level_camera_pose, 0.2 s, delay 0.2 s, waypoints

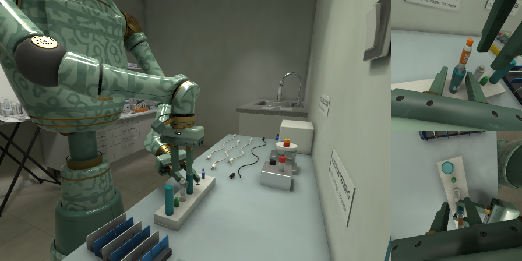R -35 238 542, 0 100 -1, -90 0 43, 32. L -12 294 581, 63 34 -70, -75 1 -66, 38. Base. Camera 365, 0 23 97, 100 -1 0
R491559385500600499410500543032 L497574395563534430425501434038 B500500500

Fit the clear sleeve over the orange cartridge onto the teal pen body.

R491565385500600499410500543032 L497574395563534430425500433018
